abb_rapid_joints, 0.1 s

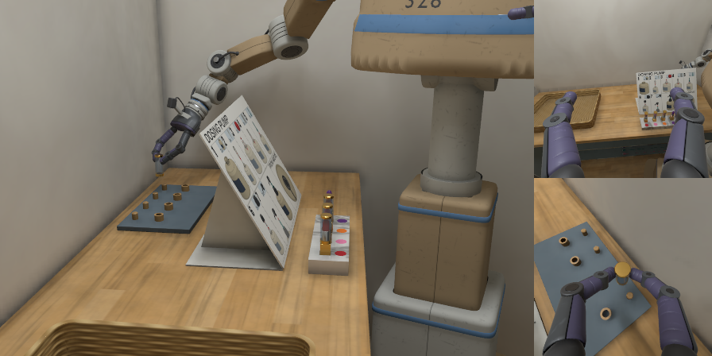R joints -47 31 61 60 -50 16 111, 85 -709 967, 71 -24 -66, -32 -95 0, 15, tips 0 -16 146, 0 15 146. L joints 9 62 -3 141 -38 14 163, 309 130 1330, 29 -95 -15, -96 -29 -3, 126, tips 0 75 146, 0 -74 147. Torso joints 719. Base. Camera 1201 169 1354, -85 -43 -30, -45 89 -1
T_ROB_R: MoveAbsJ [-46.6,30.7,61.5,59.9,-49.8,16.3,110.8], vmax, fine, tool0;
T_ROB_R: g_MoveTo 14.7;
T_ROB_R: Set_thumb [0.0,-16.5,145.8];
T_ROB_R: Set_index [0.0,14.8,146.3];
T_ROB_L: MoveAbsJ [9.1,61.6,-3.1,140.8,-38.4,13.9,163.0], vmax, fine, tool0;
T_ROB_L: g_MoveTo 126.1;
T_ROB_L: Set_thumb [0.0,74.6,146.0];
T_ROB_L: Set_index [0.0,-74.1,146.5];
Set_torso [719.4];
Set_base [0.0,0.0,0.0];

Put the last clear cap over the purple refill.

T_ROB_R: MoveAbsJ [-45.7,29.2,63.0,69.1,-51.5,14.1,112.6], vmax, fine, tool0;
T_ROB_R: g_MoveTo 0.3;
T_ROB_R: Set_thumb [0.0,-1.3,139.5];
T_ROB_R: Set_index [0.0,-7.8,135.7];
Set_base [0.1,0.0,0.0];
